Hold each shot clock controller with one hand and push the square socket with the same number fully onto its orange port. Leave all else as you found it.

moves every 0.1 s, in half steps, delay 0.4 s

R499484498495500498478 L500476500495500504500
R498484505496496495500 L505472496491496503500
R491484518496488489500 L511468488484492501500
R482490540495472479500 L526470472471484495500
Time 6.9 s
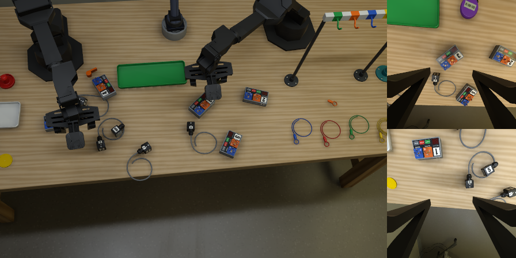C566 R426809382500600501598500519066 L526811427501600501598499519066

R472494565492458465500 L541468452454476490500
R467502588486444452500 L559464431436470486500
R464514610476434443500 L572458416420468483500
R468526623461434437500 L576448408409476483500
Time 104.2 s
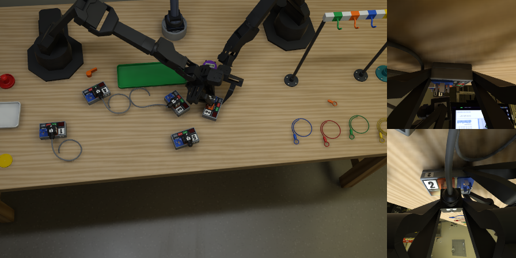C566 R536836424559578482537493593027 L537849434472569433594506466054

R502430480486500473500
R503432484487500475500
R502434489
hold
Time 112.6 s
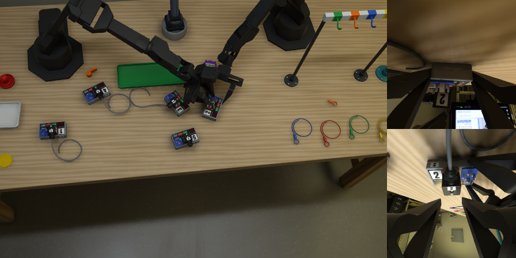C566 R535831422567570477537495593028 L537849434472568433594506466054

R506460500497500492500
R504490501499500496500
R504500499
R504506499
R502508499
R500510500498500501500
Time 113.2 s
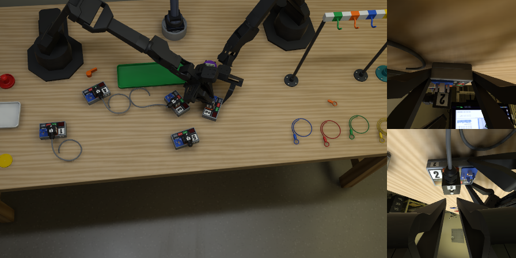C566 R535831422567571477537495593016 L537849434472568433594506466054

R494526502502500506500
R487552505506502513500
R478576510516510516500
R472602512524516519500
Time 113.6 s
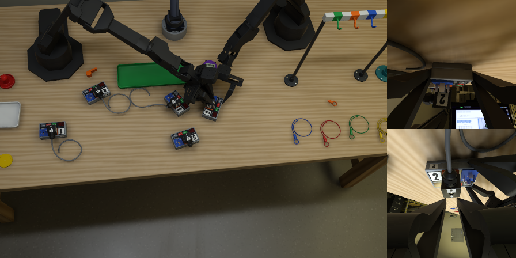C566 R536832422567570477537495593016 L537849434472568433594506466054

R470606512507498525500
R471608514490478531500
R471608514501490527500
R470610512520512521500
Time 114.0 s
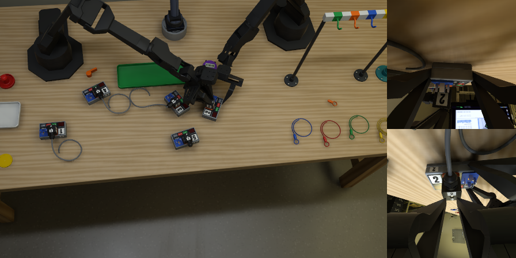C566 R535834422567571477539493592016 L537849434472568433594506466054

R470610512512504523500
R470612512497486528500
R470612512505494526500
R470614512520512521500
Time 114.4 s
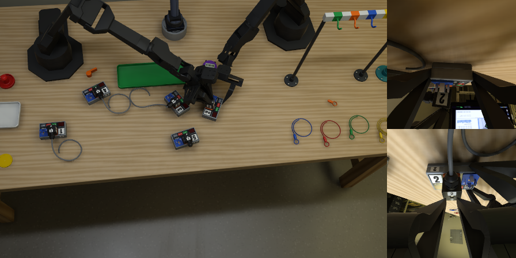C566 R535834422566571477536497593016 L537849434472568433594506466054

R470614510512504523500
R470612510497486528500
R470612512505496526500
R468612511522514520500
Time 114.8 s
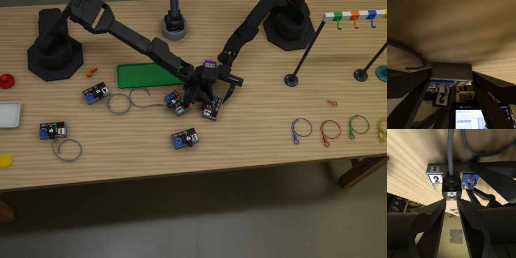C566 R535834422566571477536497593016 L537849434472568433594506466054

R468612511514504523500
R468612511495484529500
R469612513495484529500
R468612511507498525500
